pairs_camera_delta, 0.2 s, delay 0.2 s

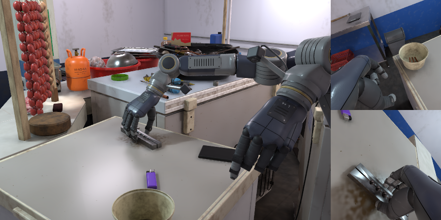R -79 78 976, -11 91 41, -72 21 -66, 28, tips 19 26 124, 20 69 126, 4 68 126, -13 67 121, -28 64 109. L 135 100 542, -28 84 46, 59 -23 77, 24, tips 14 -20 124, 15 -74 125, 6 -44 74, -10 -40 66, -22 -40 59. Camera 402, 0 -95 -32

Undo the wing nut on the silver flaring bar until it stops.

R: position x=+0 y=+3 z=+1 rotation rx=+0.1 ry=+0.0 rz=-0.1 grip=+9 thumb thumb_x=+0 thumb_y=-5 thumb_z=+0 index index_x=+0 index_y=+5 index_z=+0 middle middle_x=+0 middle_y=+5 middle_z=+0 ring ring_x=+0 ring_y=+5 ring_z=+0 little little_x=+0 little_y=+6 little_z=+0 | L: position x=-1 y=+0 z=+0 thumb thumb_x=+0 thumb_y=+0 thumb_z=+0 index index_x=+0 index_y=+1 index_z=+0 middle middle_x=+0 middle_y=+0 middle_z=+0 ring ring_x=+0 ring_y=+0 ring_z=+0 little little_x=+0 little_y=+0 little_z=+0
